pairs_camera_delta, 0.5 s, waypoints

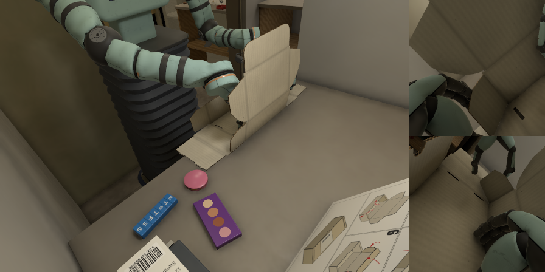R 139 -46 708, 13 76 64, 88 -38 27, 62, tips 11 3 105, 18 78 105, 4 77 105. L 253 -159 783, 26 93 27, -59 -7 80, 46, tips 13 -10 104, 18 -69 105, 3 -68 105. Base. Camera 1286, -12 -76 -63

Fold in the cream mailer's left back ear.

R: position x=-1 y=+10 z=+7 rotation rx=+0.0 ry=-0.5 rz=+0.9 grip=-14 thumb thumb_x=+1 thumb_y=+6 thumb_z=+1 index index_x=+0 index_y=+0 index_z=+0 middle middle_x=+0 middle_y=+0 middle_z=+1 | L: position x=-40 y=+21 z=-21 rotation rx=+8.4 ry=-1.4 rz=+2.1 grip=-1 thumb thumb_x=+0 thumb_y=+0 thumb_z=+0 index index_x=+0 index_y=+1 index_z=+0 | base forward=+0 left=+0 turn_left=+0.0
